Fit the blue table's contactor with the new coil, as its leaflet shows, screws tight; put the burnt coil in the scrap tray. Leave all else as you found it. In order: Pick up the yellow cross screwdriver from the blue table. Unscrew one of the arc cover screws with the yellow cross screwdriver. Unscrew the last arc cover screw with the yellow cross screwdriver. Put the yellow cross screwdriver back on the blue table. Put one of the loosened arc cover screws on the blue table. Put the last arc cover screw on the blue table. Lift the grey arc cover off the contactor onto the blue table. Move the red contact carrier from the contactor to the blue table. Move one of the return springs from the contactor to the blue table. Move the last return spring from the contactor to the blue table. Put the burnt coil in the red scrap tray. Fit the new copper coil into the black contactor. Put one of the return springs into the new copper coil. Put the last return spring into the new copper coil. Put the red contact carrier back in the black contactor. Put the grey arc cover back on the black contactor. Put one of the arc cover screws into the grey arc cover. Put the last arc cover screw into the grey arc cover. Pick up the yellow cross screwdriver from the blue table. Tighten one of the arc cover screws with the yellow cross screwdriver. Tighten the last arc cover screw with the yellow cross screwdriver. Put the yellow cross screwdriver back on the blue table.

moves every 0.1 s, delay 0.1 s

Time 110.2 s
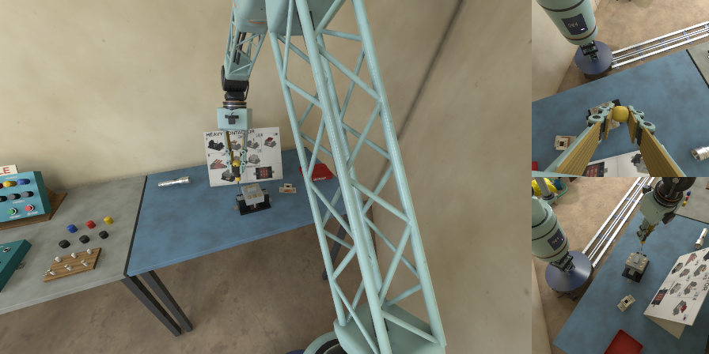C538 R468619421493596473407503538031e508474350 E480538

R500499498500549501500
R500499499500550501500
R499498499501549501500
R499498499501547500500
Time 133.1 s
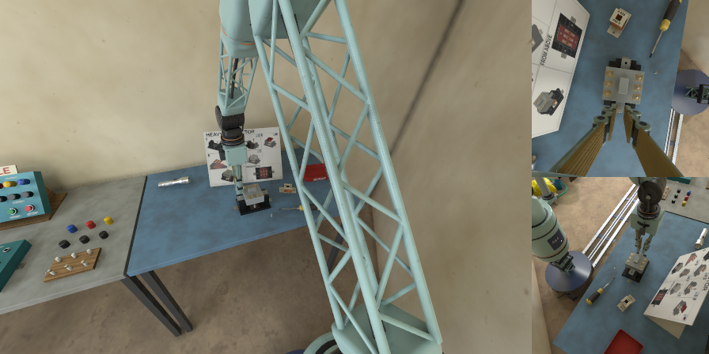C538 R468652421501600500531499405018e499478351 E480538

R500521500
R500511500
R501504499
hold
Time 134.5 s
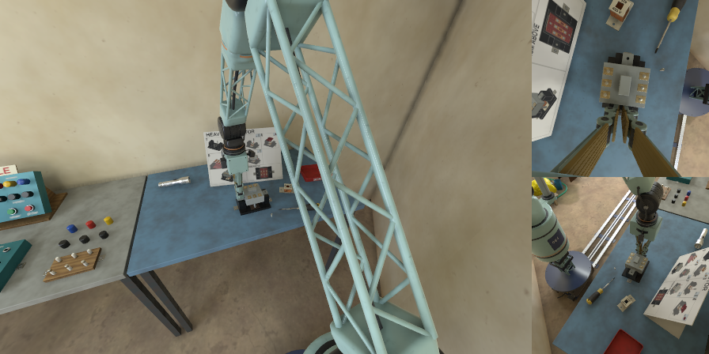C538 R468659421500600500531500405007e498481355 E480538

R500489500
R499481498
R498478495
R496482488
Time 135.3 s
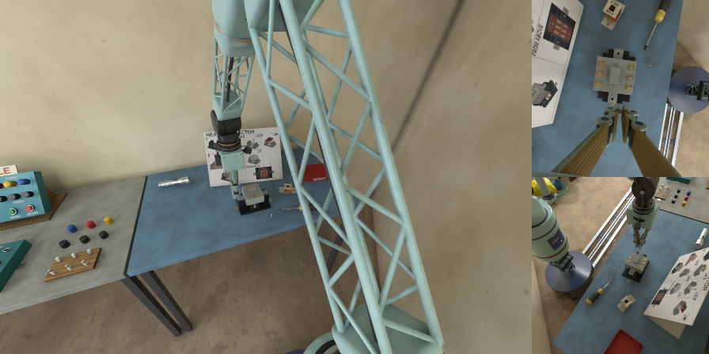C538 R463652410501600501531501405007e497474344 E480538

R492525475
R494529482
R496531490499500501500
R498530496
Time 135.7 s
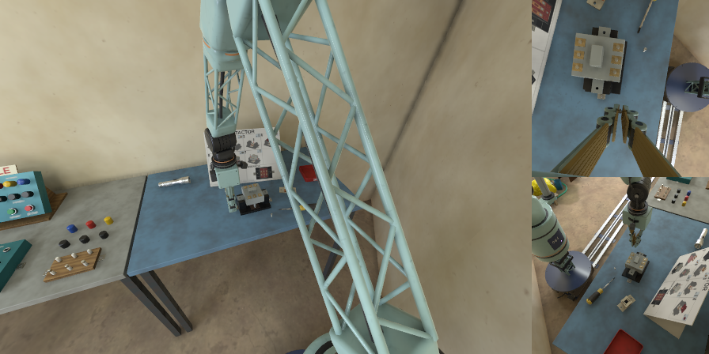C538 R461664402501600500531500405007e490479348 E480538

R499525499
R500516499
R500507500
hold
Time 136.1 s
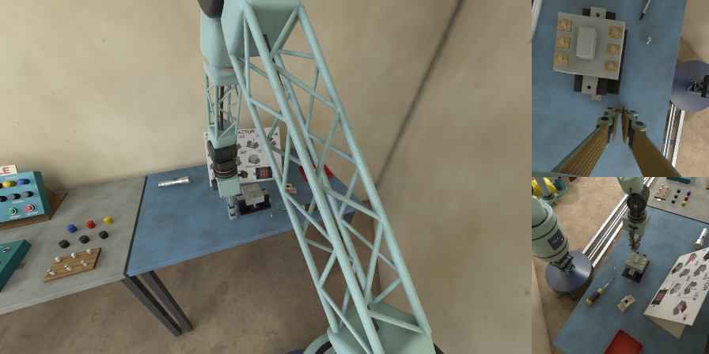C538 R460672401500600500531500405007e488484353 E480538

R501501500
hold
R500500500
R500500500500500500510
R500500500500500500505
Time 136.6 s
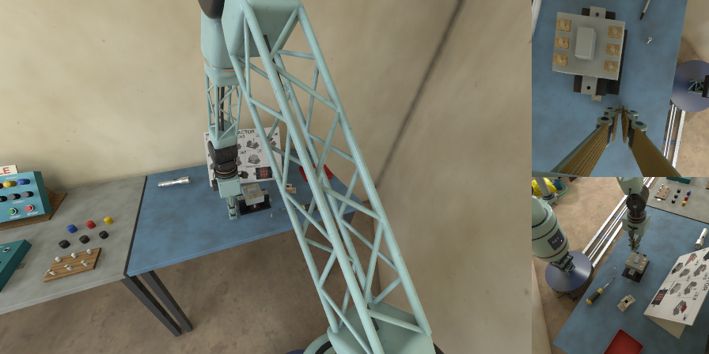C538 R460672401500600500531500405007e488484353 E480538

hold
hold
hold
hold
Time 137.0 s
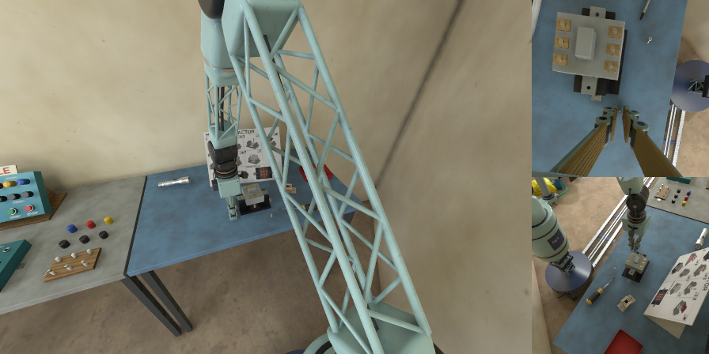C538 R461672401500600500531500405012e488484353 E480538

hold
hold
hold
R500496500
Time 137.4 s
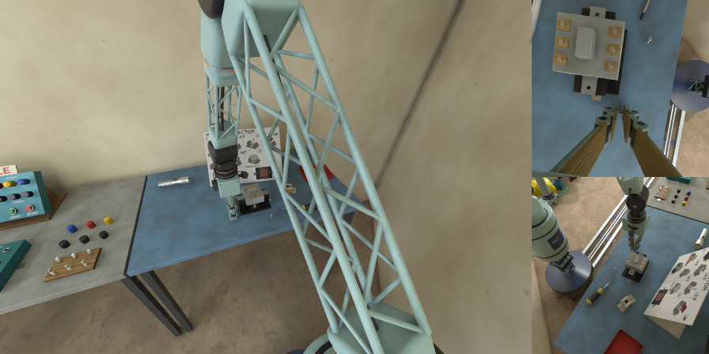C538 R461672401500600500531500405012e488484353 E480538

R500489500
R501480501
R503472504500500500528
R508468510
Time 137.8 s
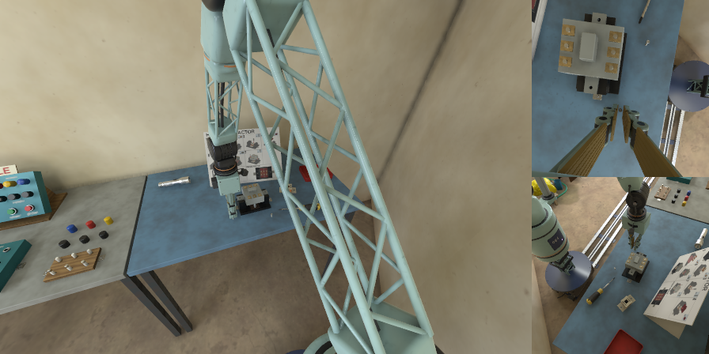C538 R461666402500600500531500405012e491479348 E480538

R514466516
R520466522
R524466527
R528469532
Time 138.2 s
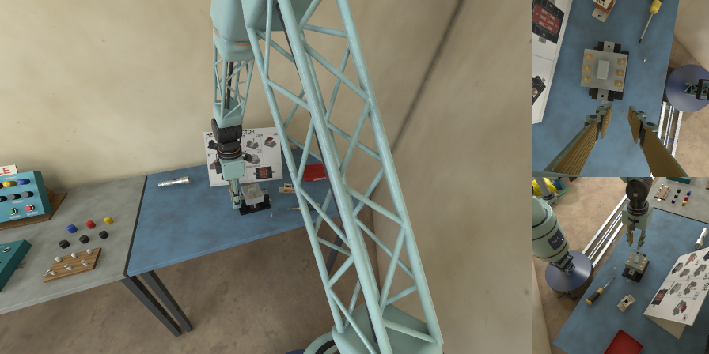C538 R468650409499600500531501405040e501472344 E480538

R529472533
R526482528
R520493523
R514507517
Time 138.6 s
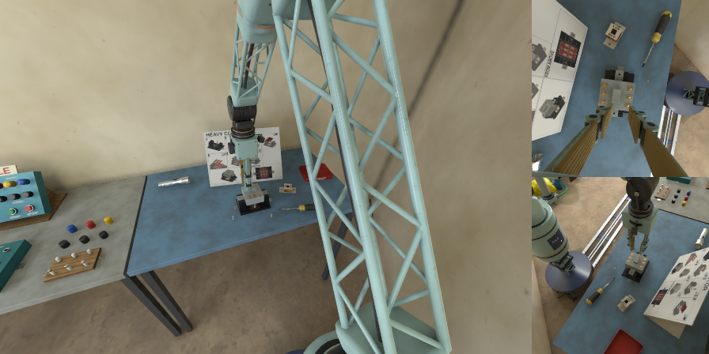C538 R479640422499600500532500405040e510471346 E480538

R509517510
R504525505
R501527502
R500521500
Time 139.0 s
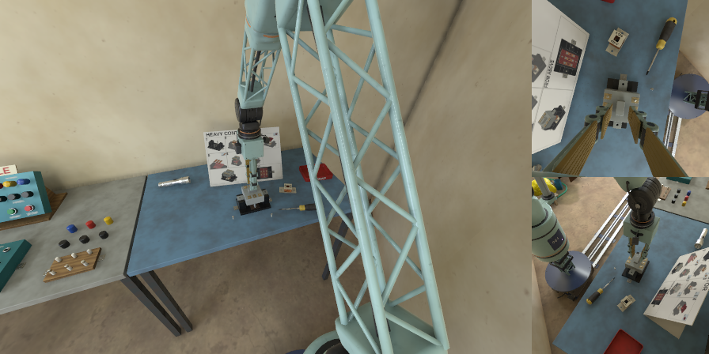C538 R483648426500600499531499405040e509476353 E480538

R500510500
R500503499
hold
hold
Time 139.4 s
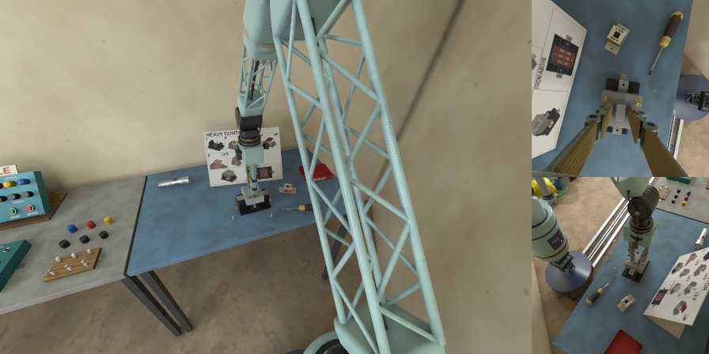C538 R483652426500600500532500405040e508477354 E480538

R500501500500500500490
R500501500500500500490
R500501500500500500490
R500500500500500500470
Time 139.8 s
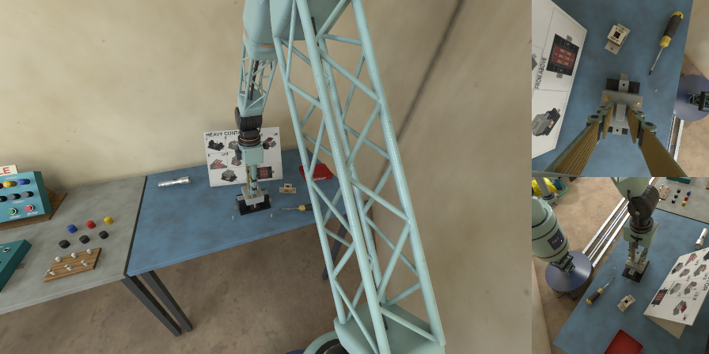C538 R483652426500600500532500405030e508478354 E480538

hold
hold
R500500500
hold
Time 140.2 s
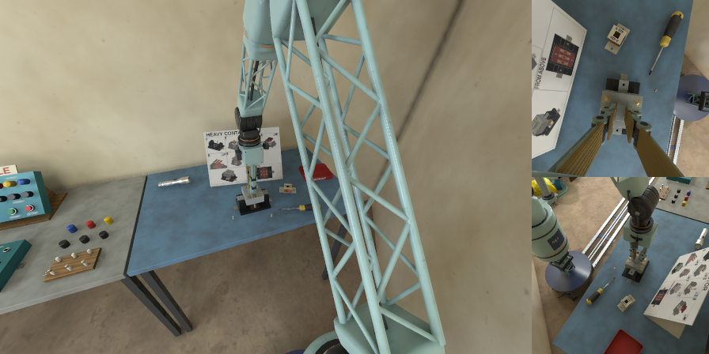C538 R483652426500600500532500405021e508478354 E480538

hold
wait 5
R499494500
R499487500
R500476499
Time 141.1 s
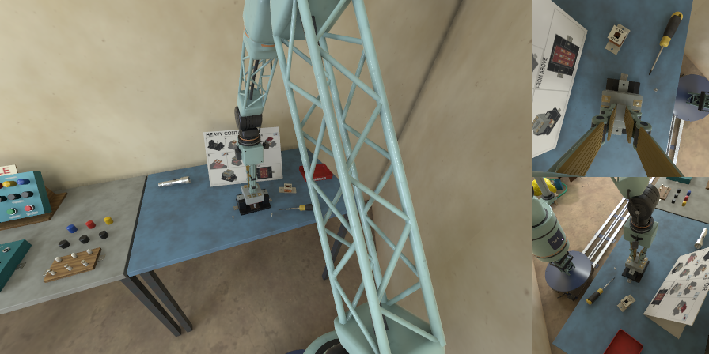C538 R482649426500600500532500405021e508476353 E480538

R499469499
R494468498
R486475496
R474485492
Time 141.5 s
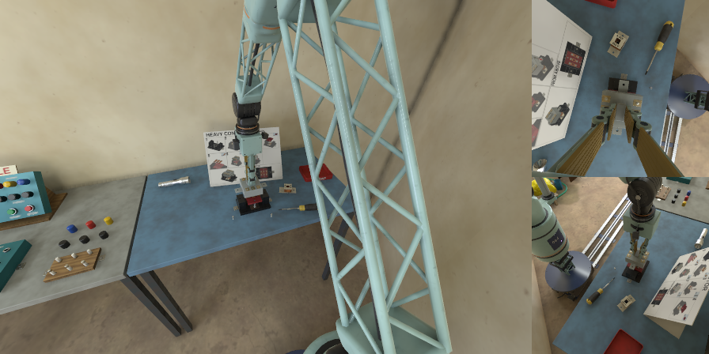C538 R479637425500600501531501405021e509471345 E480538

R464494487
R453503484
R446509481
R442513480
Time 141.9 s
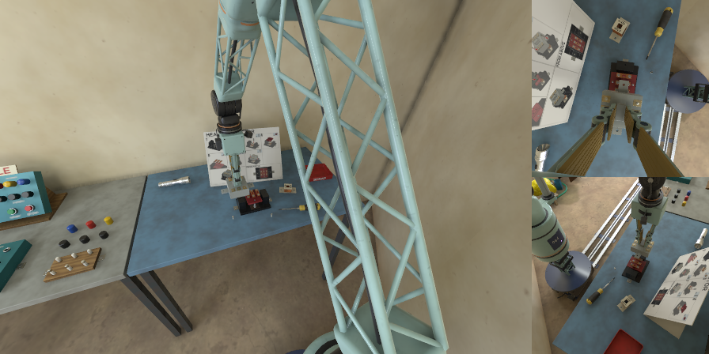C538 R460637418502600500531500405021e498472342 E480538

R441514480
R441514479
R442514479
R441514480
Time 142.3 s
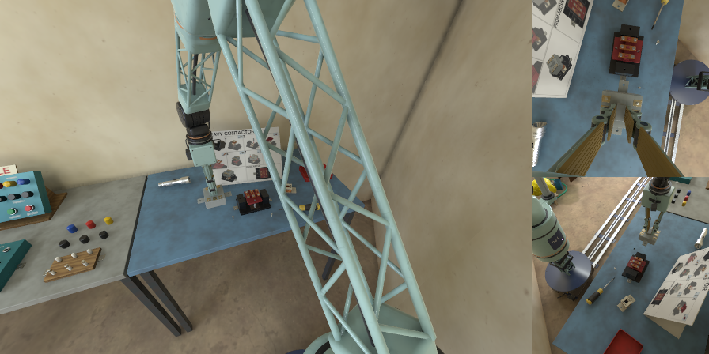C538 R434644409502600500531500405021e482477340 E480538

R442514480
R447517482
R455519484
R465524488
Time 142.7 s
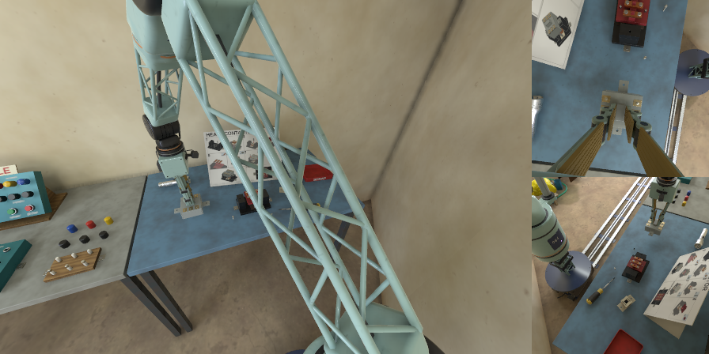C538 R411651402502600500531499405021e467485339 E480538

R476528492
R488529496
R496526499
R500517500
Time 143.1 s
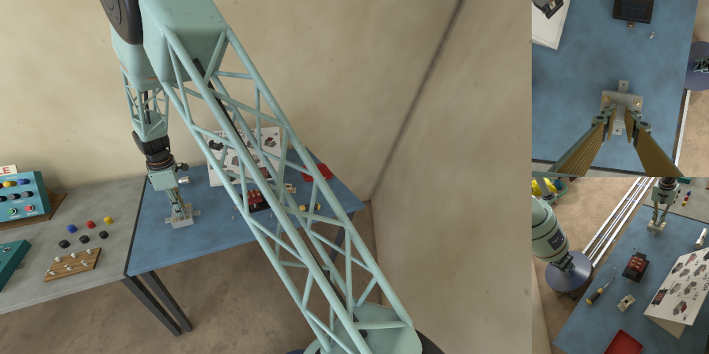C538 R404664399501600500532500405021e459492342 E480538

R501508501
hold
R500500500
R500500500
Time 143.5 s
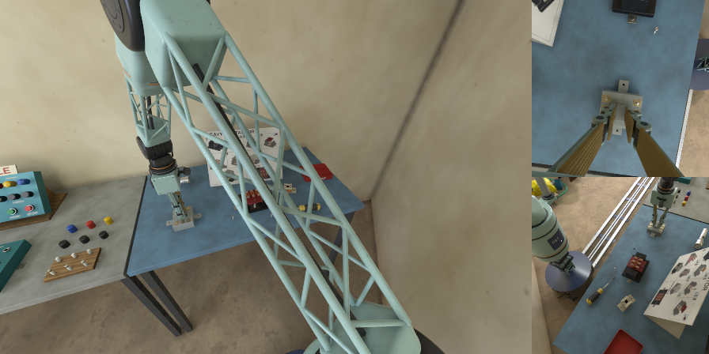C538 R404665399500600500532500405021e459493343 E480538

hold
R500500500500500500519
hold
hold
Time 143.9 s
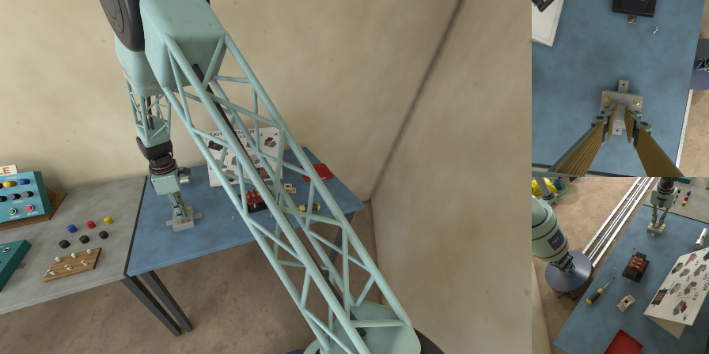C538 R404665399500600500532500405031e459493343 E480538

hold
hold
hold
R500496501
R502490501500500500540
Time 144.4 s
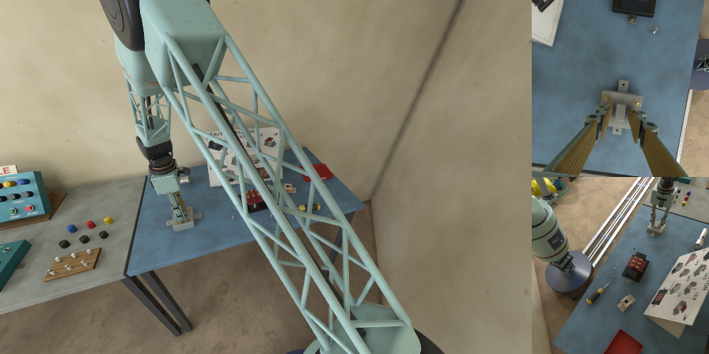C538 R404665399500600500532500405040e459493342 E480538

R509484503500500500540
R519481506500500500540
R532483511500500500540
R544486515499500500540
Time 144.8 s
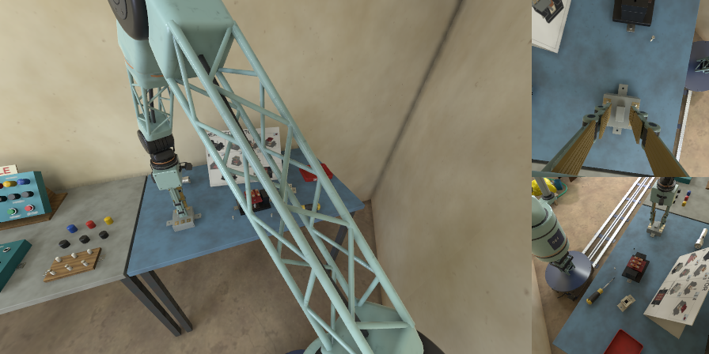C538 R410658401500600501532501405059e467487341 E480538

R551491518499500499540
R555493520
R556493520500500499500
R557493520
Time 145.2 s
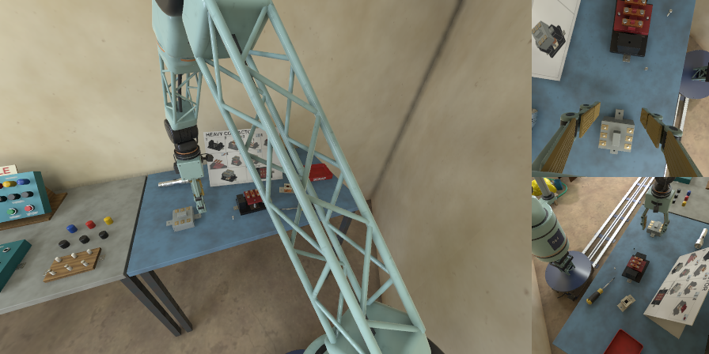C538 R433654409499600500532500405106e482481345 E480538

R557493519
R556494519
R556494520
R555494519
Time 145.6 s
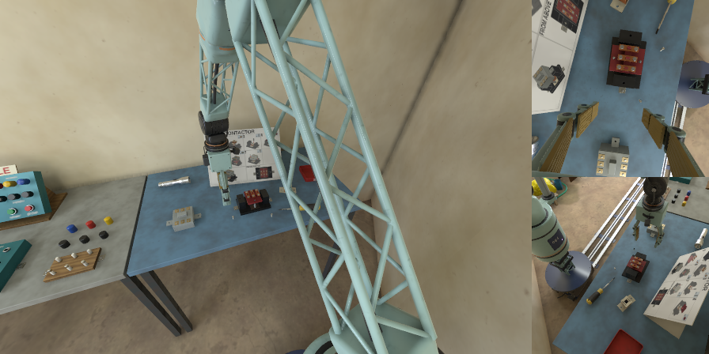C538 R458651417498600500532500405106e497477349 E480538

R549499517
R542504515
R531513511
R522520508
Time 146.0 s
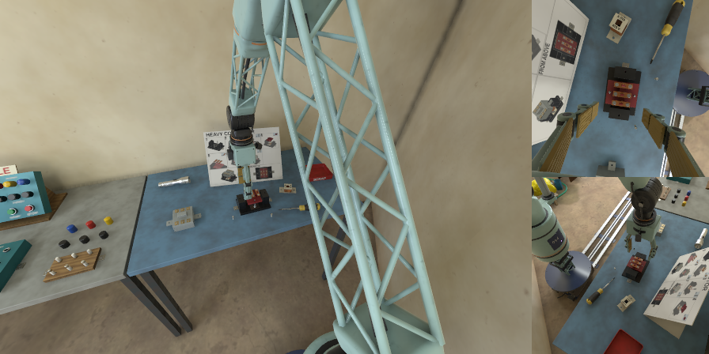C538 R478651424498600500532500405106e507477354 E480538

R511526504
R504528501
R500521500
R500511501501500499460
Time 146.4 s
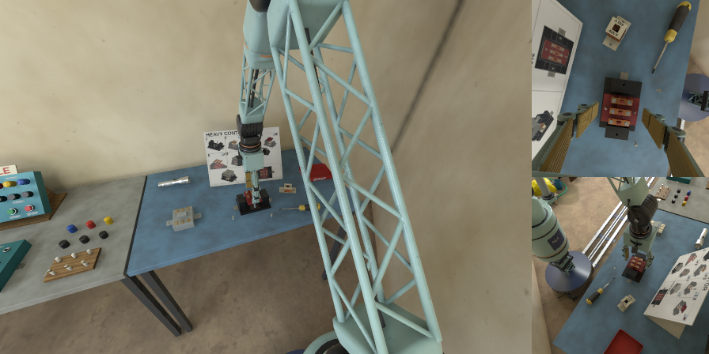C538 R483662426500600499532499405106e506483360 E480538

R500503500501501500460
R500501500500501500460
R500500500500500500460
R500500500500500500490
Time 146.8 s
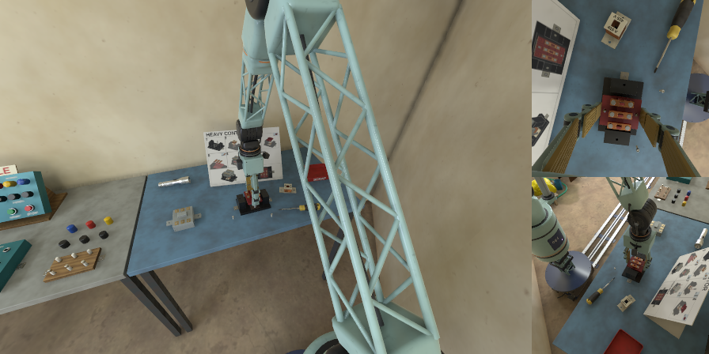C538 R483664426500600500531500405089e506484361 E480538

R500500500500500500490
R500500500500500500490
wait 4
R500495500
R500489500
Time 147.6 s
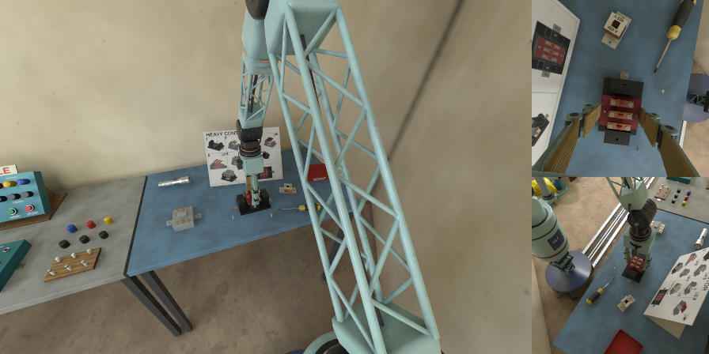C538 R483663426500600500531500405089e506483360 E480538

R499480499
R496473498
R491474494
R484481490
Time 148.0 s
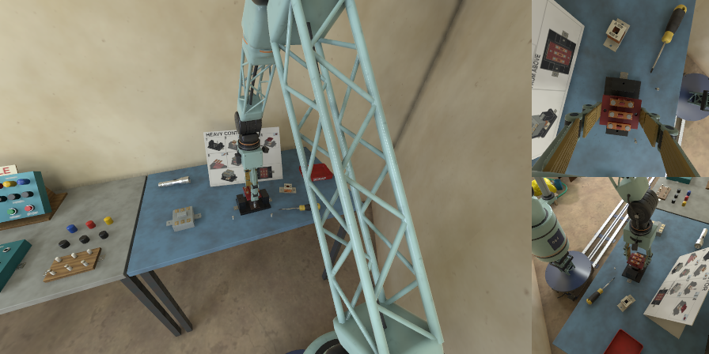C538 R481653425500600500531501405089e507478354 E480538

R474491485
R465498480
R458505475500499500500
R454509472
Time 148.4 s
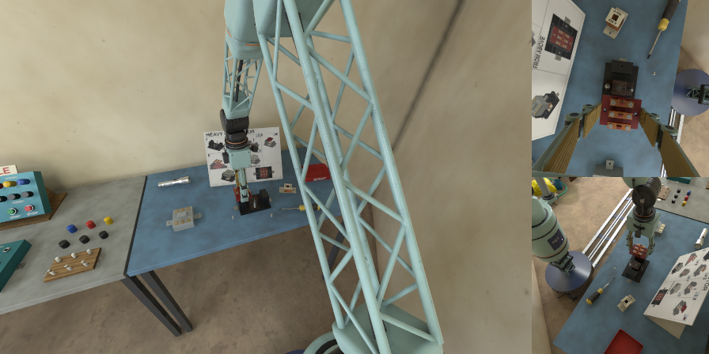C538 R466652416501600500531500405089e498476348 E480538

R454513471
R456515473
R463518477
R471521482
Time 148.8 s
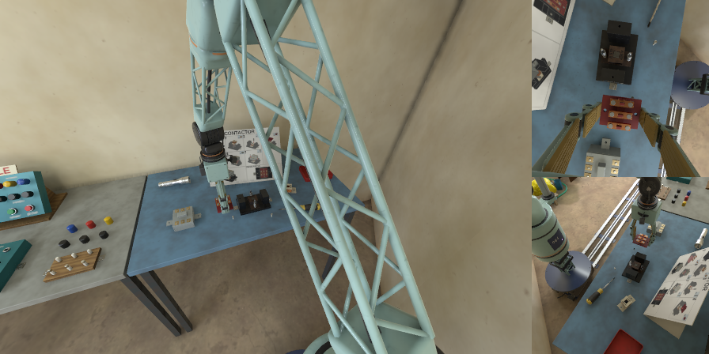C538 R447659405502600501532500405089e484480345 E480538

R481526489
R489529493
R496527498
R500522499
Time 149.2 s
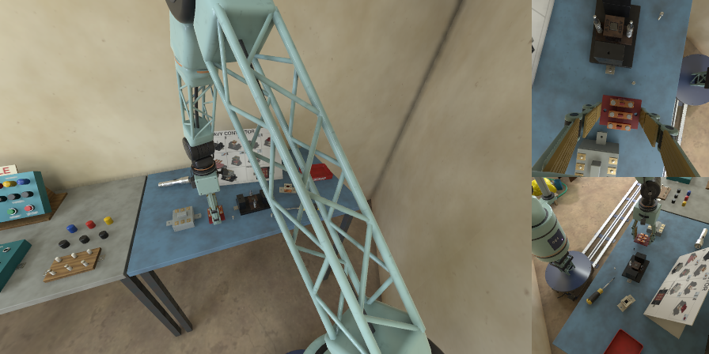C538 R441671401501600500532500405089e477487349 E480538

R501514501
R500507500
hold
hold
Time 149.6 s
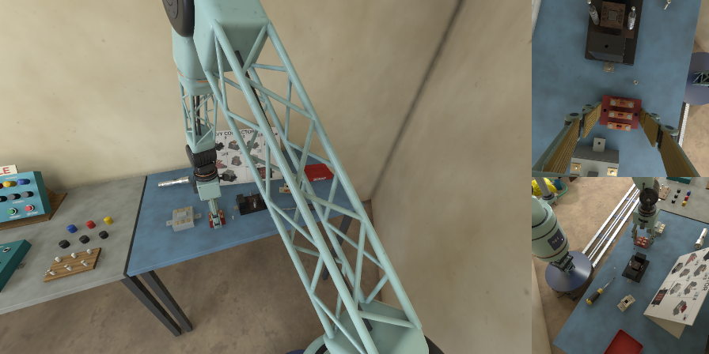C538 R441675401500600500532500405089e476489352 E480538

hold
R501500500500500500517
hold
hold
hold
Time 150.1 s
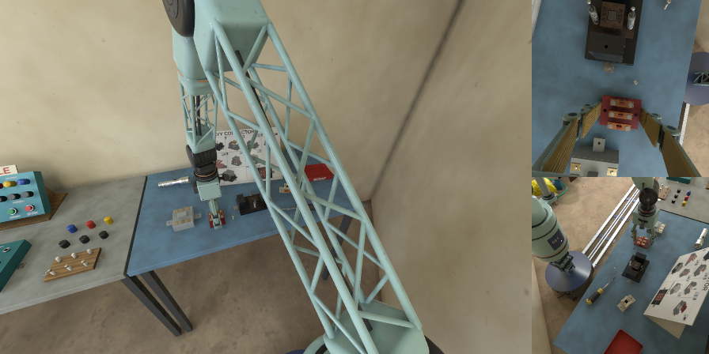C538 R441675401500600500532500405106e476489352 E480538

hold
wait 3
R500495500
R500489500
R500479500
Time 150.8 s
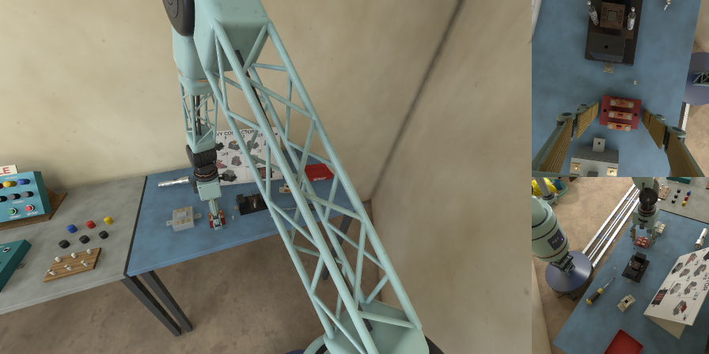C538 R441674401500600500532500405106e477487350 E480538

R501473501500499500500
R505470502500495499500
R509473503499490499460
R515478506499484500460
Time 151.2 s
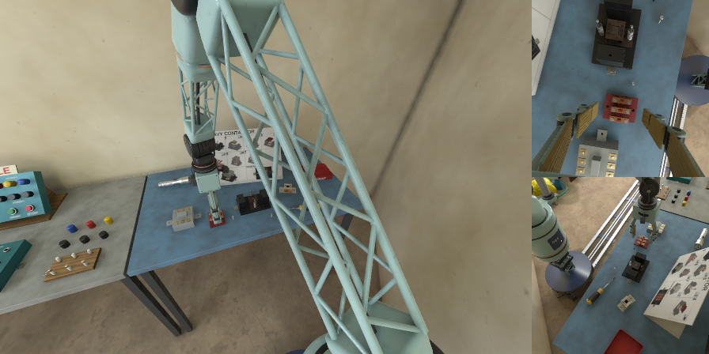C538 R443662402500600501537501407106e482480344 E480538

R522483508499478500460
R528488510500472500460
R532493511500469499460
R534495512500467499460
